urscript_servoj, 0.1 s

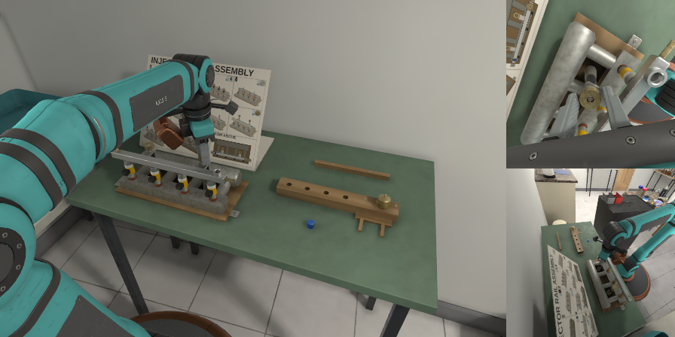R joints -35 -18 119 0 79 -128, 397 235 136, 0 0 -100, -30 -95 0, 35. Camera 50 -420 671, 48 62 -62, 78 -63 -3
servoj([-0.6083, -0.3100, 2.0716, 0.0006, 1.3781, -2.2266])
rq_move(175)

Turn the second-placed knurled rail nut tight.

servoj([-0.6093, -0.3087, 2.0707, 0.0010, 1.3794, -2.7841])
